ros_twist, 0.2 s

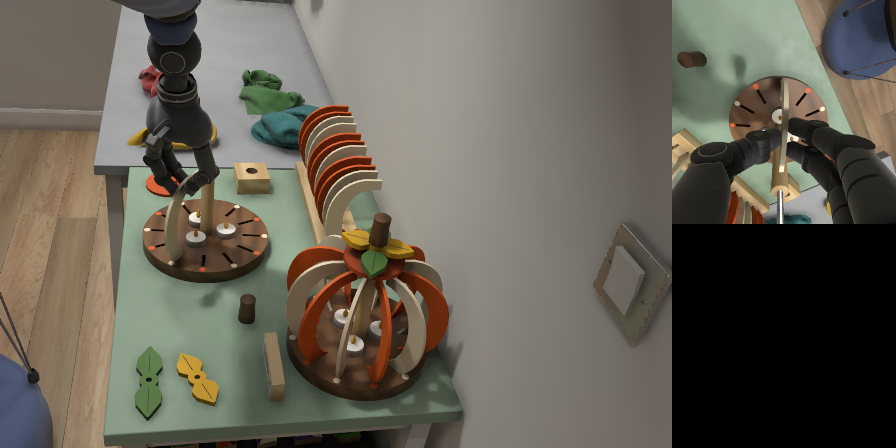R 595 -142 181, 6 18 -98, -83 56 5, 2, tips 0 -13 176, 15 12 177, -15 11 178. Base. Camera 580 -1170 830, 23 79 -57, 97 -19 13

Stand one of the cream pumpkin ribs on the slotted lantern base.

twist: {linear: {x: 0.000, y: 0.000, z: 0.000}, angular: {x: 0.00, y: 0.00, z: 0.00}}
gripper: {position: 0.006}
thumb: {thumb_x: 0.000, thumb_y: -0.017, thumb_z: 0.001}
index: {index_x: 0.000, index_y: 0.014, index_z: 0.001}
middle: {middle_x: 0.000, middle_y: 0.014, middle_z: 0.001}
cmd_vel: {linear: {x: 0.000, y: 0.000}, angular: {z: 0.00}}
